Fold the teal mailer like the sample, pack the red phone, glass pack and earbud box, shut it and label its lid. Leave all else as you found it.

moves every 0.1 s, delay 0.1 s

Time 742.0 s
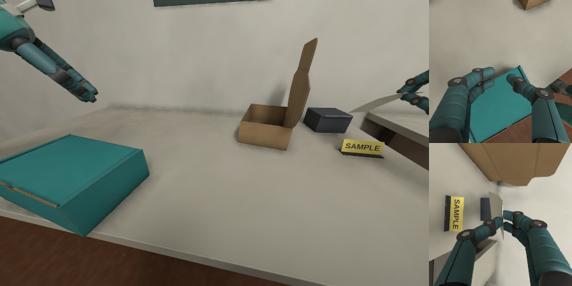C530 R613515330482538591493407537000t500496643i512509646m488509646e641464210 L438512323538586535566501425020t500519645i512482647m488482647e369463244 E500530

R483500469500488500500 L492502499498501503500
R473498468500483500500 L490502499498502504500
R462498467500477501500 L488501499497503505500
R457498468500474500500e500505489 L487502499496503505500
R455499468500473500500e500505496 L486502499496502505500
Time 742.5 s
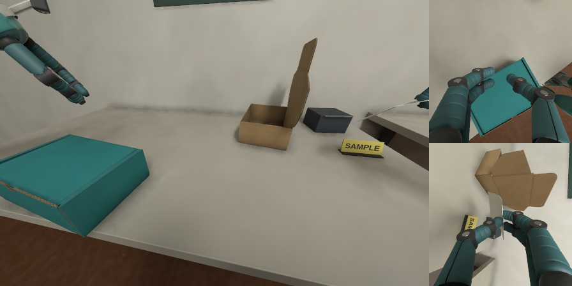C530 R599514312457538582482407533000t500496643i512509646m488509646e642463198 L433513322534589530563502422020t500519645i512482647m488482647e369462245 E500530

R452500472500475500500 L486502499496502505500
R449499478500478501500 L486501499497503505500
R451500487500484500500 L488503498497503504500
R453500494500488500500 L489502499497502504500
R455501496499490500500 L489501499497502504500
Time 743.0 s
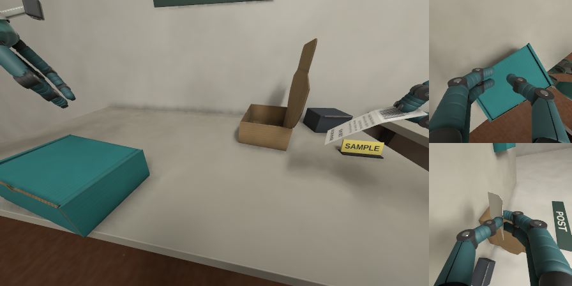C530 R571514299427537557470407523000t500496643i512509646m488509646e642464202 L425514321527594522559502419020t500519645i512482647m488482647e369462245 E500530

R455501497500491500500 L489501499497502504500
R455501498500491500500 L489501499497502504500
R455501498500491500500 L490502499497502504500
R454501498500491500500 L490502499497502504500
R453501498500491500500 L489502499497502504500
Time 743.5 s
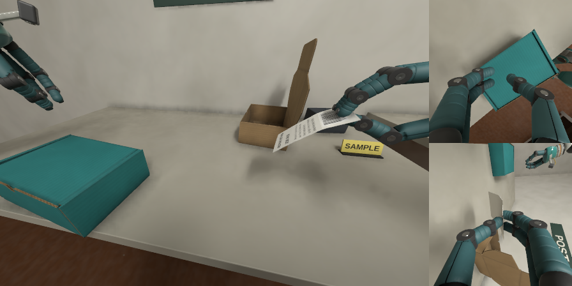C530 R546514297418537543467407517000t500496643i512509646m488509646e640467219 L419515321521596516556502417020t500519645i512482647m488482647e370461247 E500530

R453501499500493500500t500505498m500492496 L489501499497502504500
R454501500500495500500 L490501499498502504500
R457501500500496500500 L490501499498502504500
R462500501 L491501499498502503500
R464500501499499500500 L492501499498502503500
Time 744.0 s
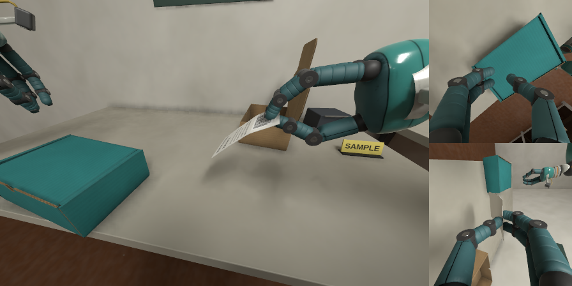C530 R521515297413537533465407513000t500496644i512509646m488509646e632466242 L413516320514598511552502415020t500519645i512482647m488482647e370461248 E500530

R461501502 L491502499497502504500
R452502502500499499500 L490502499497502504500
R443502503 L489502499497502504500
R440502503 L490503499497502504500
R439502502500499500500e438493539 L492504498497502504500
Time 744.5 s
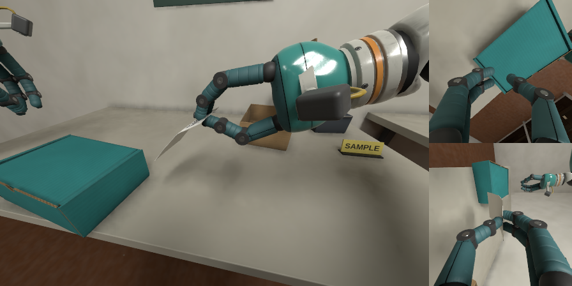C530 R496516298413537531465407512000t500496644i512509646m488509646e611456268 L408516319508600506549501413020t500519645i512482647m488482647e371461249 E500530

R440501502e437494532 L495505498498502503500
R440501502500499500500e437496525 L497506498498501503500
R439501503e437498519 L498507497498501503500
R440502505500499499500e438498512 L500506498499501502500
R442504509499500497500e438496506 L503507497
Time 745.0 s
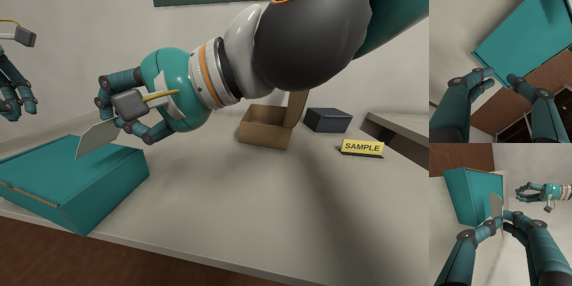C530 R463517300412538529464407512000t500496644i512509646m488509646e577453285 L405519318501600501546500411020t500519645i512482647m488482647e372462250 E500530

R443505512498500496500e438494501 L505508497499501501500
R445507514498500495500e439493496 L506509497
R454509514498500494500 L507509498
R470511510498500494500 L507508498
R487516505498500494500 L506507498
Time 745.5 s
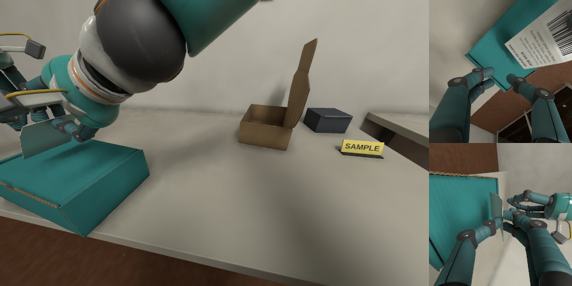C530 R433521306415545528457411514000t500496644i512509646m488509646e545451285 L408524317500600500545500411020t500519645i512482647m488482647e373464251 E500530

R500518501498501495500 L506505498
R506520498499501495500 L505504499
R507519498499500495500 L504504499
R506517498499500496500 L503503499
R505513498499500497500 L502502499
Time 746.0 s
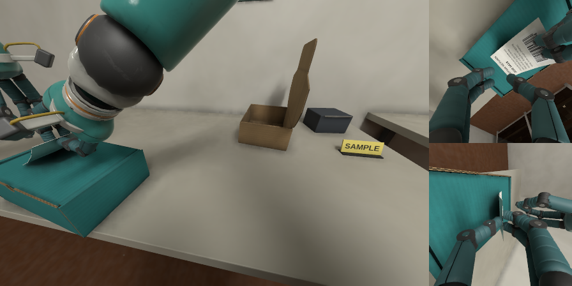C530 R432531307420554526448416517000t500496644i512509646m488509646e537452284 L410527316500600500545500411020t500519645i512482647m488482647e373465252 E500530

R503509499499500498500
R501504500
hold
hold
hold
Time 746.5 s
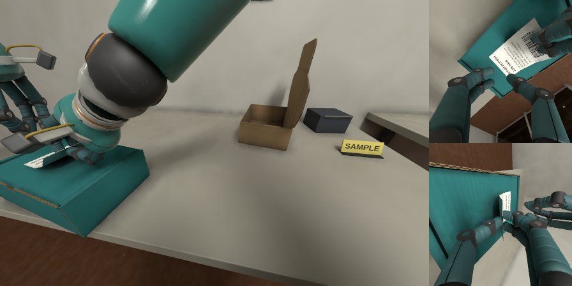C530 R433535306422557526446418518000t500496644i512509646m488509646e536453284 L411527315500600500545500411020t500519645i512482647m488482647e373465252 E500530

hold
hold
R500499499
hold
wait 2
L508509498
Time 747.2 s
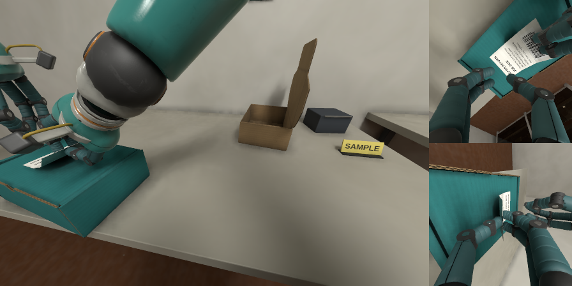C530 R433534306422557526446418518000t500496644i512509646m488509646e536453284 L411527315500600500545500411020t500519645i512482647m488482647e373465252 E500530

L515517496
L519523494
L517524494e503508505
L511520496
L504513499
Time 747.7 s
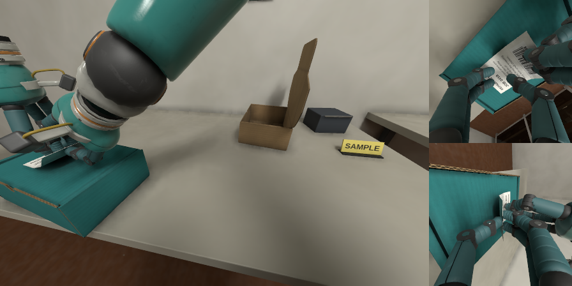C530 R433534306422557526446418518000t500496644i512509646m488509646e536453284 L419537313500600499545500411020t500519645i512482647m488482647e374469254 E500530

L501509500
L500510500
Rt500509496i500495498m500494498
R501498500 L499508500
Lt500501501
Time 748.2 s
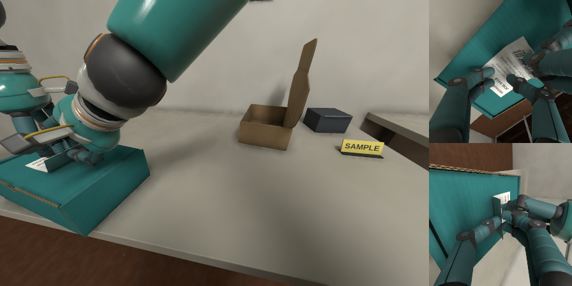C530 R433535306422557526446418518000t500493645i512507645m488508646e536453284 L419539313500600500545500411019t500519645i512482646m488482647e375470254 E500530

Rt500511495m500495498
Rt500508496i500497499m500496498
Rt500503499i500499500m500499500 Lt500501502
R500496500t500499500i500501500m500501500
R500495500t500498500i500502500m500502500
Rt500497499i500504500m500504500
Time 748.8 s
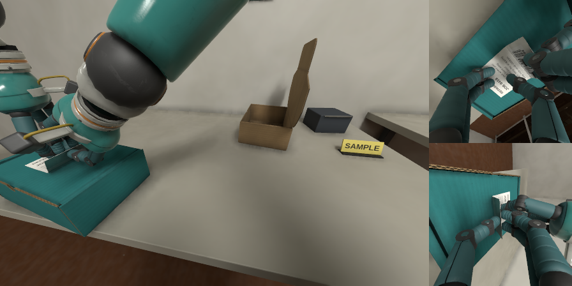C530 R433534306422557526446418518001t500490647i512508646m488508646e536453284 L419539313501600500545499411019t500519645i512483646m488482647e374470254 E500530

Rt500498499i500505500m500505500
Rt500492498i500508500m500508500
Rt500493498 Li500498501
Rt500493498i500505501 Lm500499500
R501499501m500503501
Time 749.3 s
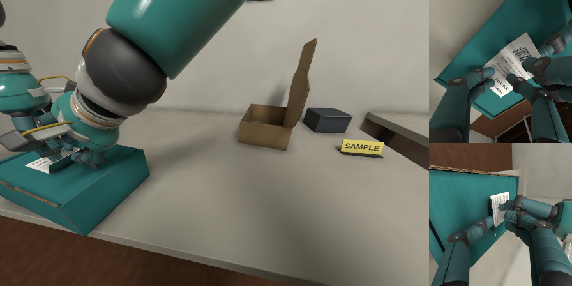C530 R433534306422557526446418518020t500479646i512516646m488516646e536453284 L419539313501600500545500411019t500519646i512483646m488483646e374470254 E500530

R503497500
R505495499t500502499
R508492498t500505499
R511490497t500507498 Li500497501
R516489496t500509498
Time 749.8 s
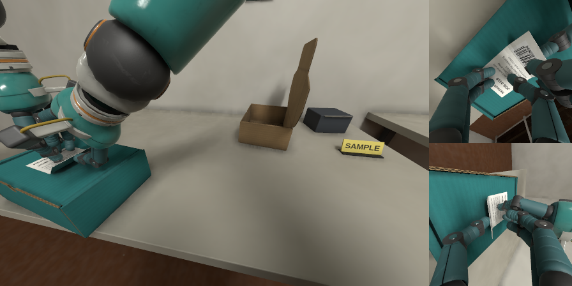C530 R435532305422557526446418518027t500473647i512518647m488518647e538451284 L420539313501600500545499411021t500521646i512483646m488482646e375470254 E500530

R521489494t500510497 Lt500499500
R527489493500500499500t500512497e521481500 Lt500498499
R529489493t500514496e523481500 Li500496501
R527490494t500512496e522485500 Lt500497499i500497501
R520497494t500502500e517492500
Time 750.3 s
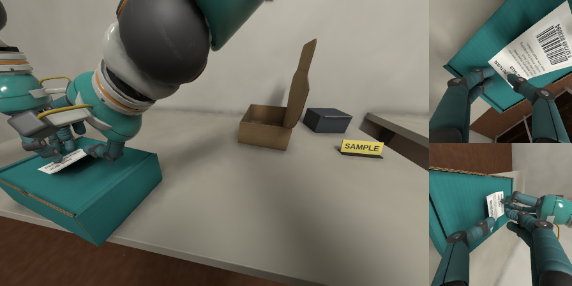C530 R447527302422557526446418518017t500484644i512518647m488518647e547444285 L419539313501600500545500411021t500520646i512482646m488482646e374471254 E500530

R509498498t500496502e509495500
R502500500e503498500 Lt500497500
hold
L497507500i500497502
Rt500499500 Lm500501500
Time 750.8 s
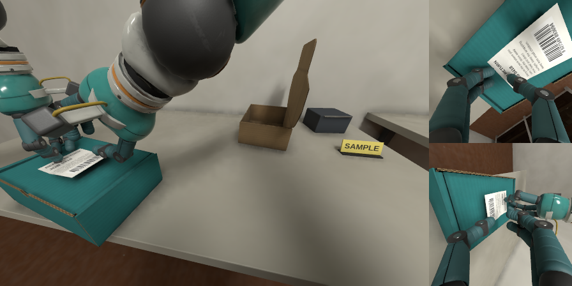C530 R451526300422557526446418518019t500482645i512518647m488518647e552442285 L420539313501600500545500411021t500520645i512482646m488482646e374471254 E500530

hold
R499501502 Lt500497500
hold
hold
hold
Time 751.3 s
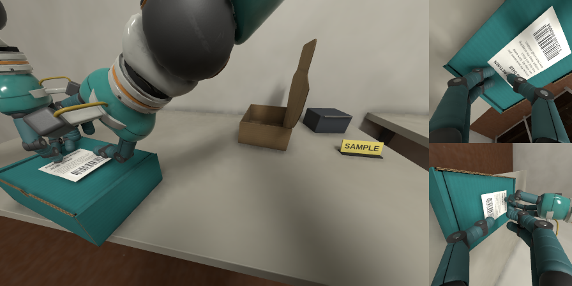C530 R451527301422557526446418518020t500481645i512518647m488518647e552443285 L420539313501600500545500411020t500520646i512482647m488482646e374471254 E500530

R515499495 L497502500m500499500
R533497489500501500500 L498497499
R546495484500502500500e539489497 L506493497500500501500
R551494481500502500500e542488494 L515490495t500501500
R547494482500502500500e542491493 L523493492500501500500t500502500i500501499
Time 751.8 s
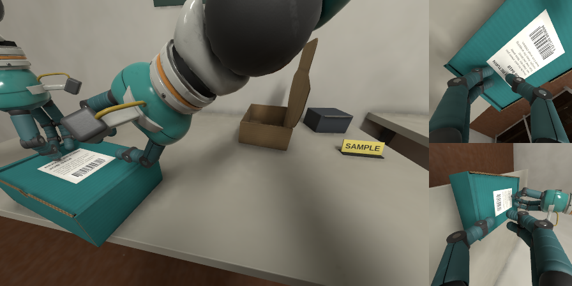C530 R466525295423557527446418519020t500481645i512518647m488518647e563440284 L421537312500600500545500411019t500517646i512480648m488482646e375470254 E500530

R539497485e536496493 L529498490500502500500i500502499
R522499492e520498495 L532499489
L530500489500501500500
L524505491499501500500
L516509494499501500500
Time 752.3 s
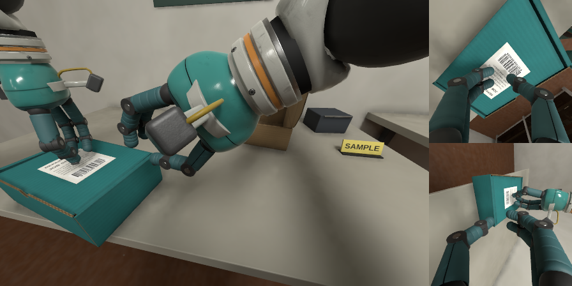C530 R479523290423557529446418520020t500481645i512518647m488518647e577437281 L437536306500600501543500409020t500519646i512481647m488482646e378471259 E500530

L509511497
L503512499
L500508500
L500506499
hold
